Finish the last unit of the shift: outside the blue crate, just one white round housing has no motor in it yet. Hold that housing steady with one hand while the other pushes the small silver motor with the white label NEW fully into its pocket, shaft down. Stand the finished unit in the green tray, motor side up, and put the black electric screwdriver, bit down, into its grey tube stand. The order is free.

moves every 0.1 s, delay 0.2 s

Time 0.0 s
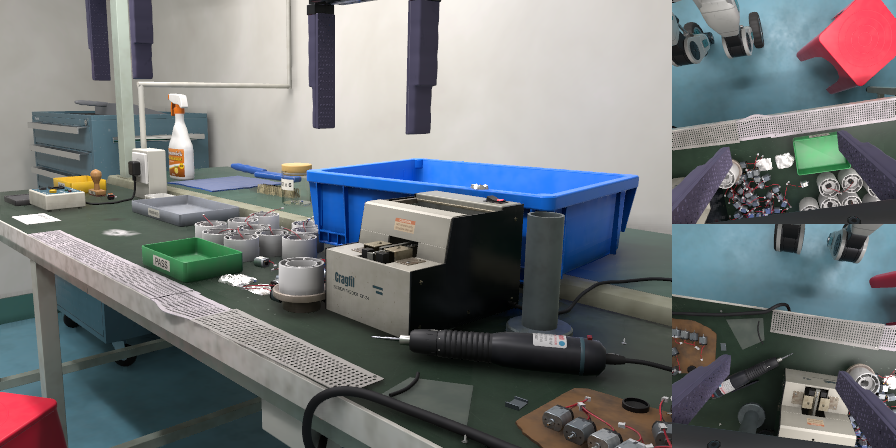C511 R509508422500600500435500576128e520451348 L427494487500600500435500576128e353425477

hold
L500500501
L497500504
L493499509501500499500
L488499514502499499500e486503498
L482500519502499499500e483504497
L478500523502500498500e478508497
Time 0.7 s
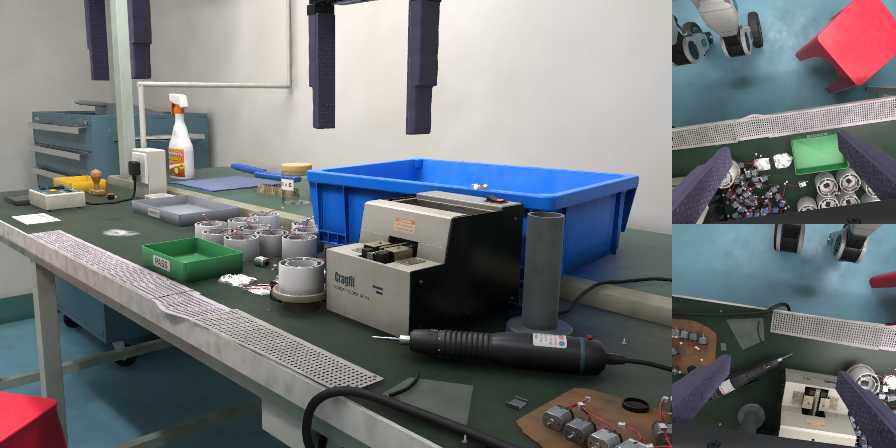C511 R509508422500600500435500576128e520451348 L426494489501600501435500576128e351426478

L474502526503500498500e475511497
L470505527503500498500e473515497
L467508527502501498500e472519497
L466513526501502498500e472523497
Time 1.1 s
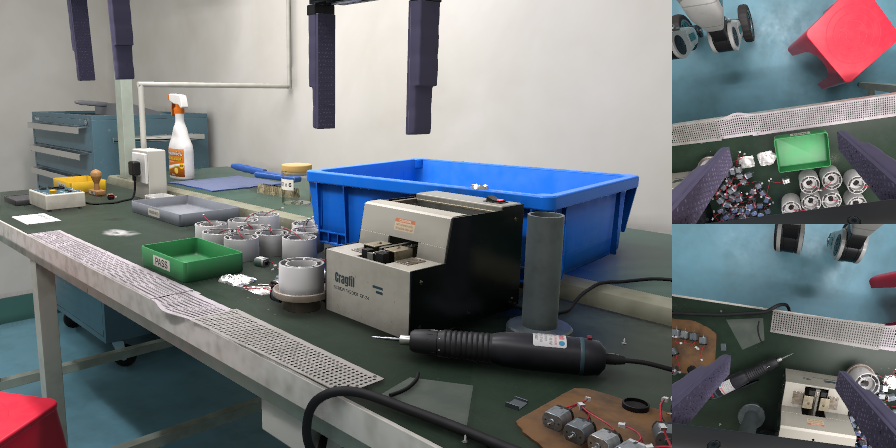C511 R509508422500600500435500576128e520451348 L417494499504600504435499576128e342429476

L467518523501503498500e474528498
L470524519501505499500e477532500
L475529515500508499500e481534501
L482534511499510499500
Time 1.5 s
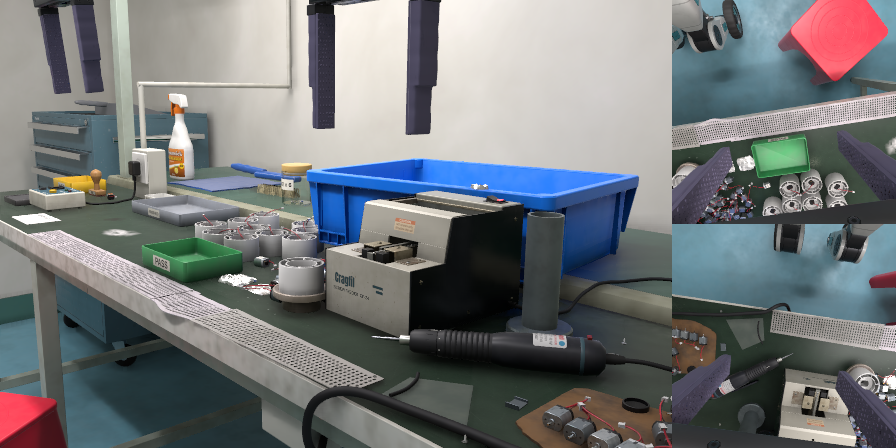C511 R509508422500600500435500576128e520451348 L402500510508600505437501578128e329440475

L490537506498513499500e491542505
L500539502498516499500e497543507
L509539498499518499500e504541510
L517537495500520499500e510540511
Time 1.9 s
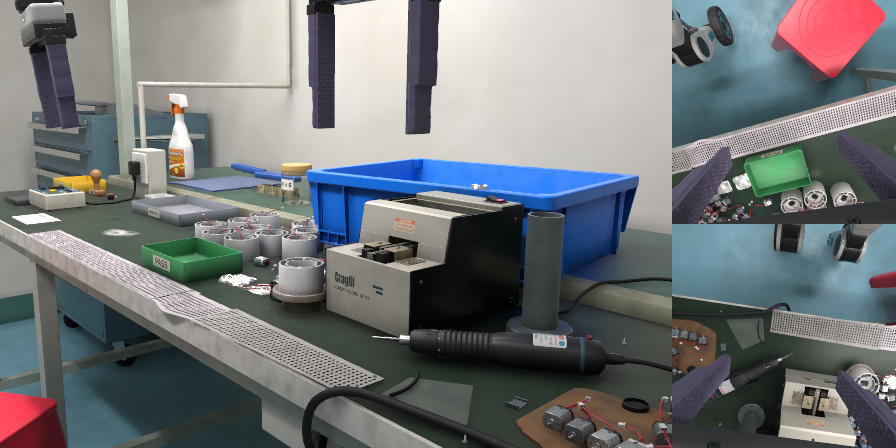C511 R509508422500600500435500576128e520451348 L395514515511599502450504586128e322458477

L525534492501522499500e516537512
L532529491502524500500e522532513
L536523490503525500500e528527514
L538518490504525501500e529522513
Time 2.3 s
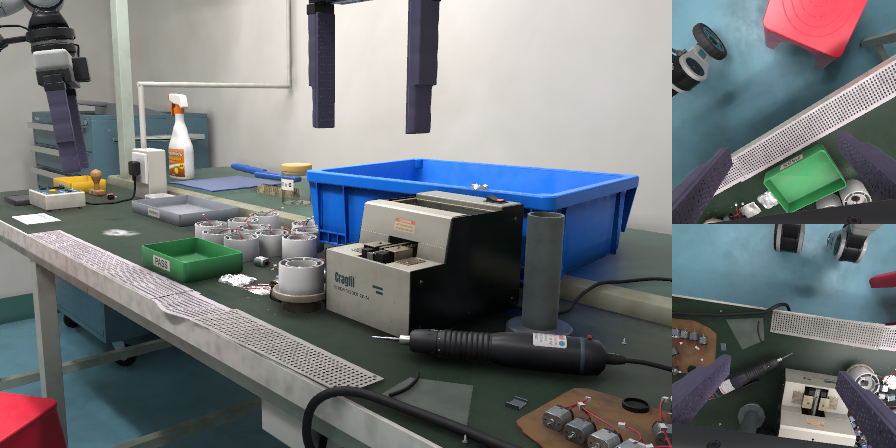C511 R509508422500600500435500576128e520451348 L401530513513599497478506597128e327475481

L538514490506524501500e530516512
L537508490507523501500e531511511
L534505491507522501500e530506510
L531502493507520501500e529502509
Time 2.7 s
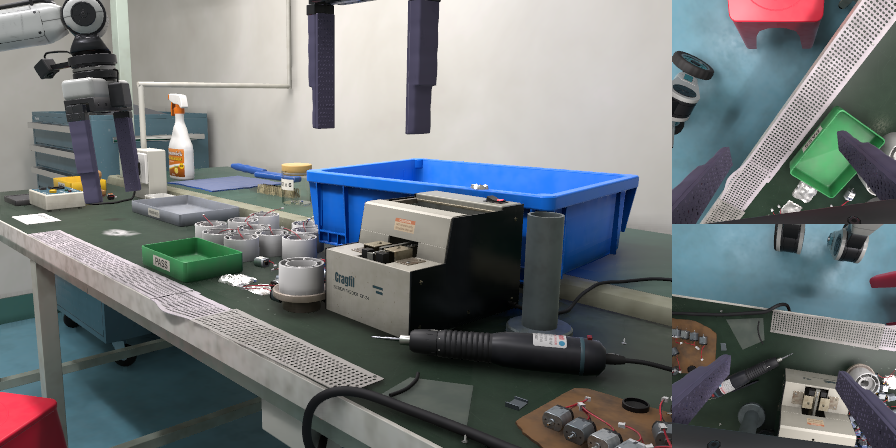C511 R509508422500600500435500576128e520451349 L418538508511599499516500599128e340485487

L527500494507517502500e525501507
L523498495506514502500e520500505
L518498496505512501500e517498504
L513498497504509501500e513497503
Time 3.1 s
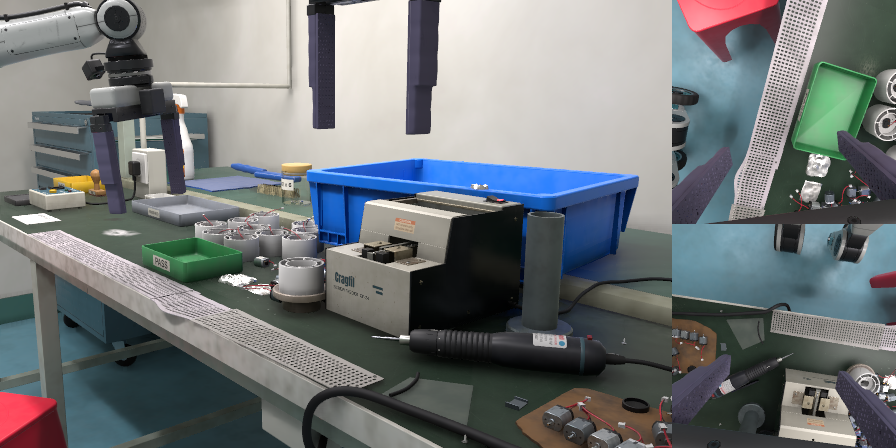C511 R509508422500600500435500576128e520451349 L432540505508599506545491589128e353487491

L509498498503506500500
hold
hold
hold
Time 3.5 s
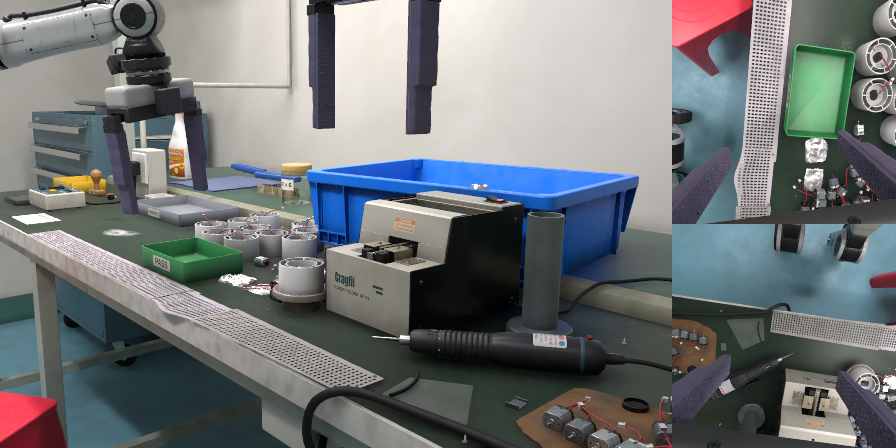C511 R509508422500600500435500576128e520451349 L438539504508599511558486580128e359486492

L504502504500500500475
L509505508500500500460
L515509515500500500460
L521512522500500500460
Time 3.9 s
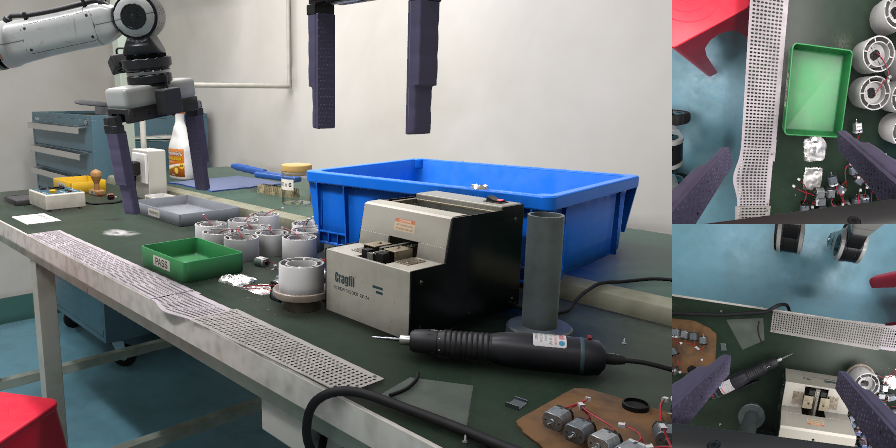C511 R509508422500600500435500576128e520451348 L439539504508599512558486580128e359486492

L527515527500500500460
L531517531500499500460
L532518533501499500460
L532518532501500499465
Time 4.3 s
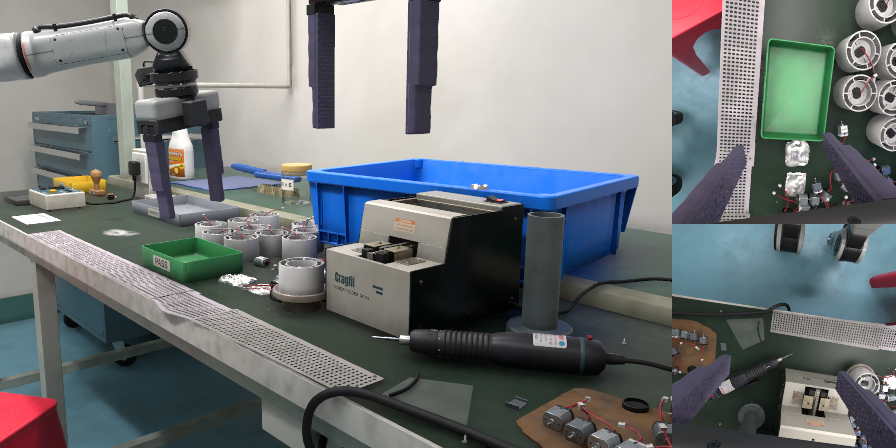C511 R509508422500600500435500576128e520451348 L449545515508599510558487580076e373489492

L529516529
L525513525
L518509519
L512506512
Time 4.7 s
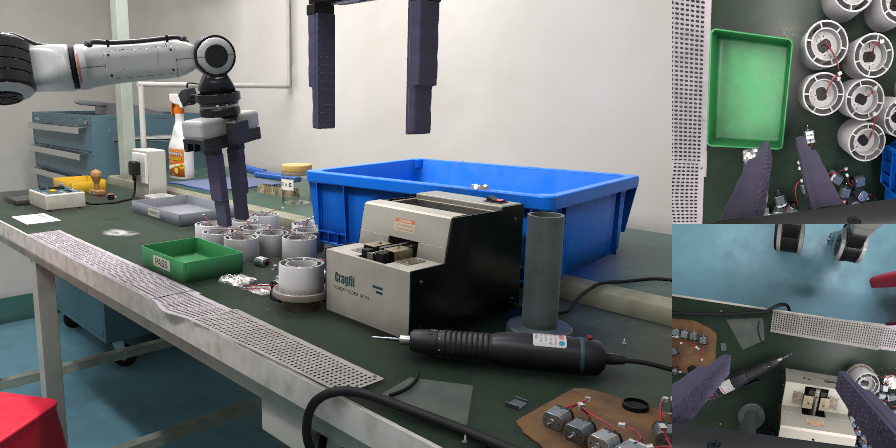C511 R509508422500600500435500576128e520451348 L460552526508599510558488581031e386490491

L506503506
L502500503501500500500
hold
L500500500
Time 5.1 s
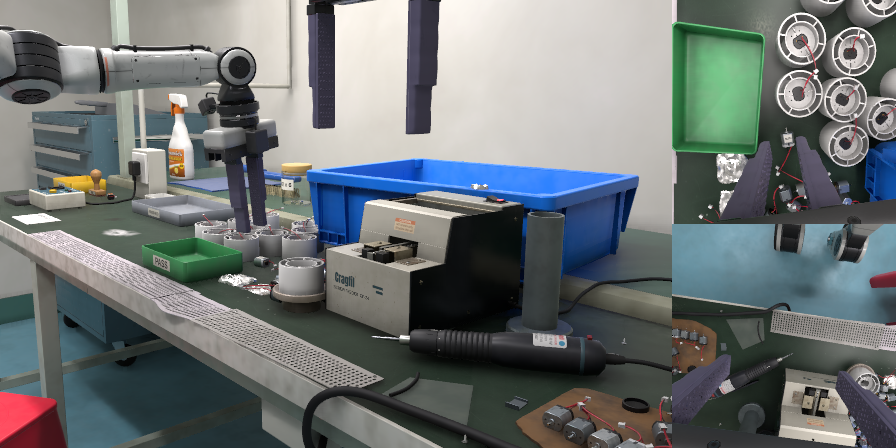C511 R509508422500600500435500576128e520451348 L466555532508599510558487581031e395490488

L500501500
L500505501
L501510502
L502517502
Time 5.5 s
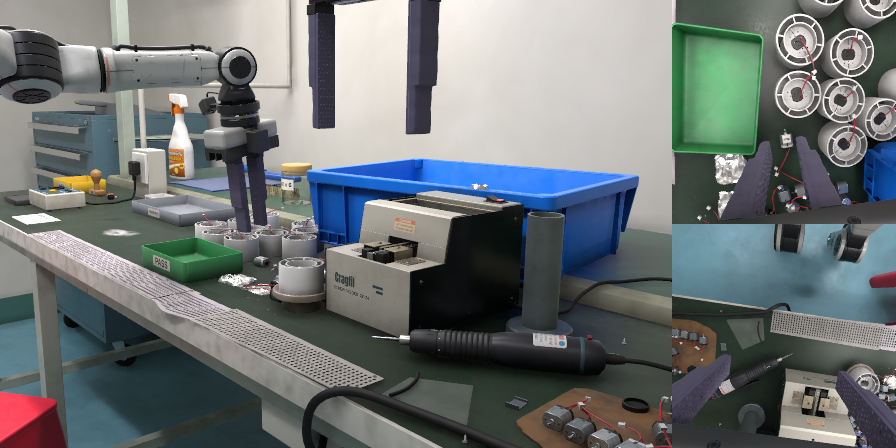C511 R509508422500600500435500576128e520451348 L466555532508599511558487580031e395490488

L502522502501500500497
L502524503
L502523503
L502519503500500499500
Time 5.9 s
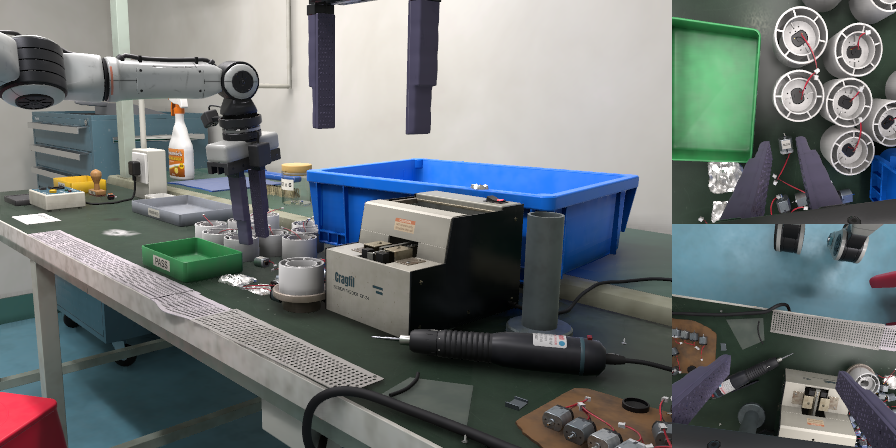C511 R509508422500600500435500576128e520451349 L467562533508599511558486580031e397492487

L501514502
L501508501
L501505501
hold
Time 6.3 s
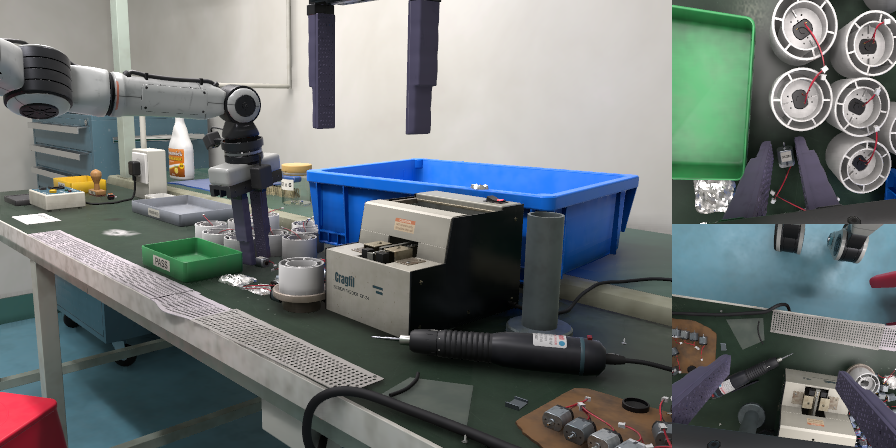C511 R509508422500600500435500576128e520451348 L467570534508599511558486580028e400495485

hold
hold
L500502500500500500472
hold
hold
